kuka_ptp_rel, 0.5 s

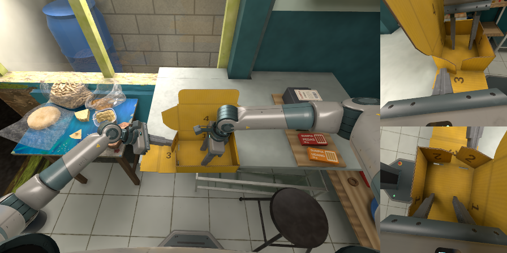R joints 68 30 -100 110 -114 64 171, 485 -44 17, -1 24 -97, 100 4 0, 59. L joints 17 39 -36 106 -105 54 134, 536 105 30, 23 -76 -61, -96 -28 -1, 0. Torso joints 838. Base. Head 2 53. Camera 125 3 705, 60 2 -80, 3 -100 0

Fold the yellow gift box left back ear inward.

R: PTP_REL {A1 0.01, A2 0.01, A3 0.01, A4 -0.07, A5 0.07, A6 -0.03, A7 -0.09}
R: GRIP(60.4)
L: PTP_REL {A1 -7.47, A2 -14.18, A3 5.78, A4 6.89, A5 -30.36, A6 3.07, A7 22.76}
